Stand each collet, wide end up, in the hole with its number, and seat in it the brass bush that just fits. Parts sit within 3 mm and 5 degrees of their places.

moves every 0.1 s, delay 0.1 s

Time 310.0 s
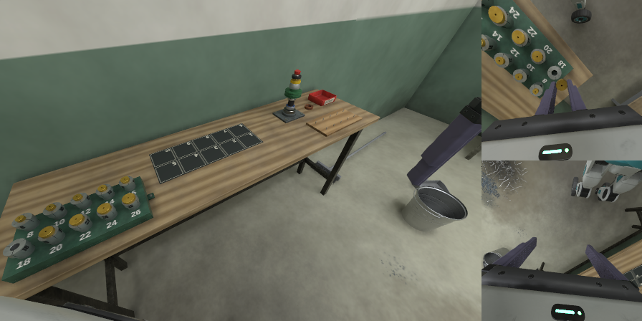C544 R591558296500600500402500521128e629509233 L350605290500600500495500400028e366539217

L513509511
L509509507
L504509503
L501509501
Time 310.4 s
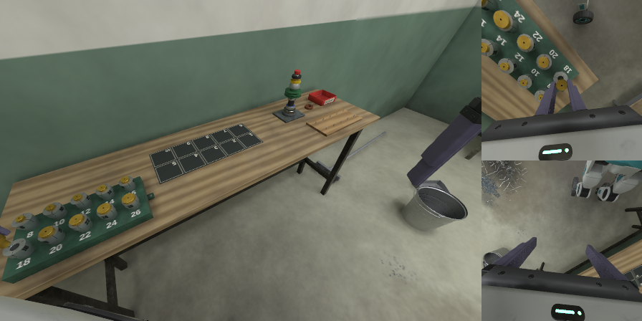C544 R591558296500600500402500521128e629508233 L355610294500600500495500400028e365539220

L500508500
L500508500
L500510500
L500512500
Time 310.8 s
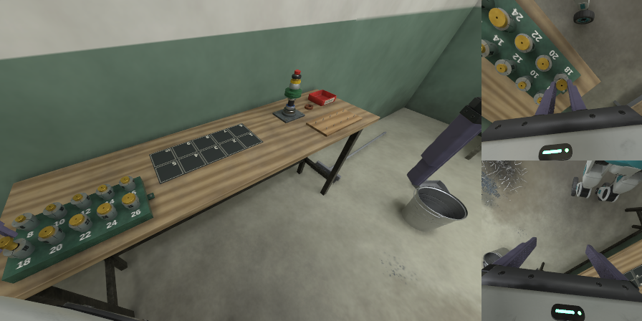C544 R591558296500600500402500521128e628509233 L355614294500600500495500400028e365539220

L500512500
L500509500
hold
hold
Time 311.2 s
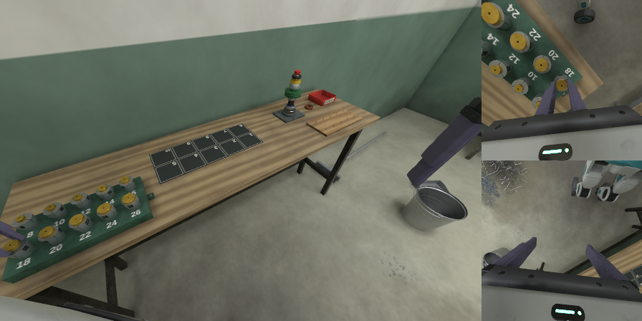C544 R591558296500600500402500521128e629509233 L355618294500600500495500400028e365539221

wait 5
L500500501500500500510
hold
L500499500
L500499500
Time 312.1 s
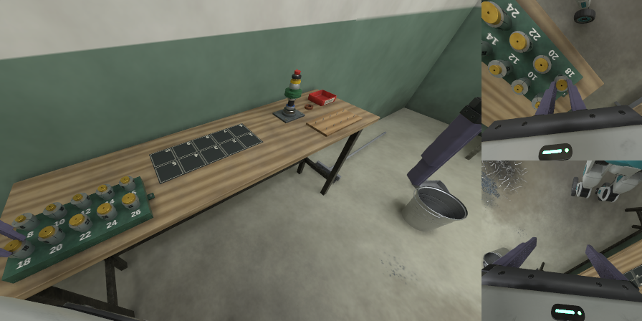C544 R591558296500600500402500521128e629509233 L355618294500600500495500400034e365539221

hold
hold
L500495500
L500487500e501504497
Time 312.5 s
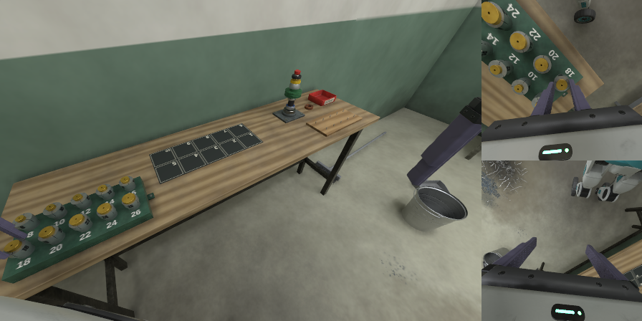C544 R591558296500600500402500521128e629509233 L355616294500600500495500400038e365539221

L500476500
L500465500
L500458499
L500455497
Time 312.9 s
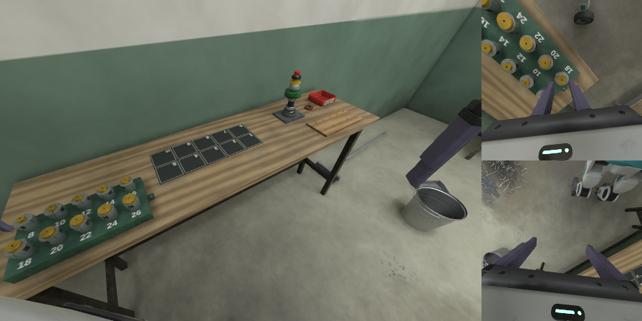C544 R591559296500600500402500521128e629509233 L355603294500600500495500400038e365539220

L499458491
Re499500500 L497465483e503490489
L496476480e505483484
L496488481e505484485
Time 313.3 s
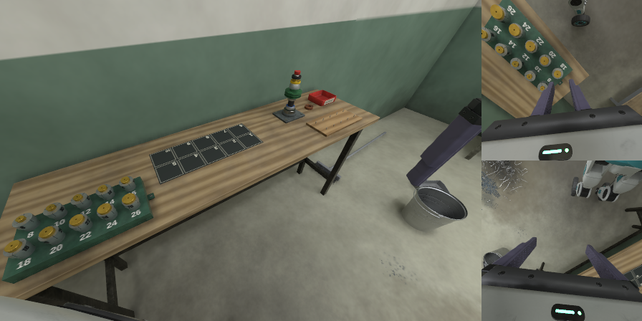C544 R591558296500600500402500521128e628508233 L354587287500600500495500400038e366534215

L497495487e505488487
hold
hold
hold
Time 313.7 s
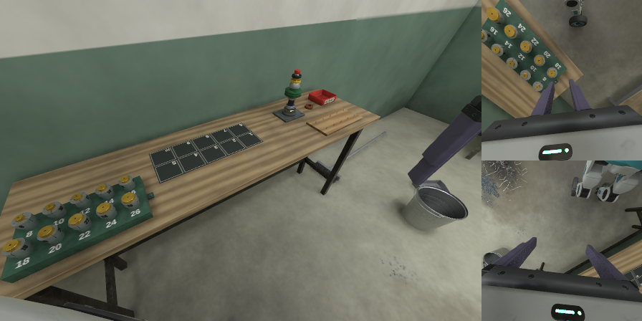C544 R591557296500600500402500521128e628508233 L353585284500600500495500400038e368530212

hold
hold
hold
hold
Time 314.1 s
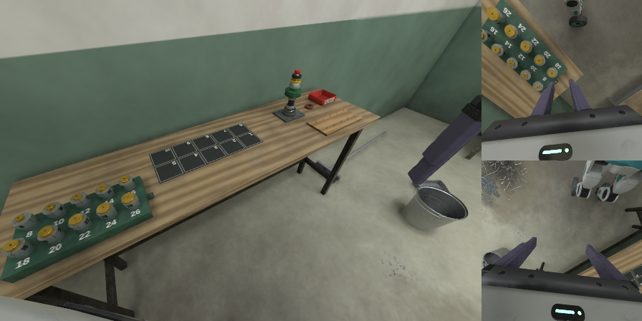C544 R591557296500600500402500521128e628508233 L353585284500600500495500400038e368530212

hold
hold
hold
